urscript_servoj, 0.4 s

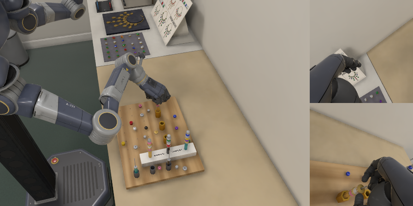R joints 15 64 -84 80 25 -92 93, 570 -62 128, 4 1 -100, 86 -50 3, 14, tips 17 27 107, 17 68 108, 6 44 73, -9 40 65, -21 40 58. L joints 47 76 -28 93 51 -115 13, 505 339 417, 0 0 -100, -100 0 0, 96, tips 15 12 123, 21 -106 124, 4 -106 125, -13 -107 122, -28 -104 102. Torso joints 627. Base. Camera 390 -814 974, 15 65 -74, 97 -23 -1
servoj([0.2571, 1.1250, -1.4615, 1.4005, 0.4324, -1.6060, 1.6297]) # right
rq_move(218) # right
set_thumb([0.017, 0.027, 0.107]) # right
set_index([0.017, 0.068, 0.108]) # right
set_middle([0.006, 0.044, 0.073]) # right
set_ring([-0.009, 0.040, 0.065]) # right
set_little([-0.021, 0.040, 0.058]) # right
servoj([0.8247, 1.3324, -0.4817, 1.6278, 0.8984, -2.0148, 0.2246]) # left
rq_move(0) # left
set_thumb([0.015, 0.012, 0.123]) # left
set_index([0.021, -0.106, 0.124]) # left
set_middle([0.004, -0.106, 0.125]) # left
set_ring([-0.013, -0.107, 0.122]) # left
set_little([-0.028, -0.104, 0.102]) # left
set_torso([0.627])
set_base([0.000, 0.000, 0.0000])

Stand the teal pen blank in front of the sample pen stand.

servoj([0.3829, 1.1376, -1.4366, 1.5761, 0.4486, -1.7211, 1.6455]) # right
rq_move(217) # right
set_index([0.017, 0.067, 0.108]) # right
set_ring([-0.009, 0.041, 0.065]) # right
set_little([-0.021, 0.039, 0.059]) # right
servoj([0.8239, 1.3343, -0.4811, 1.6284, 0.8990, -2.0165, 0.2261]) # left
set_base([0.000, 0.000, 0.0004])
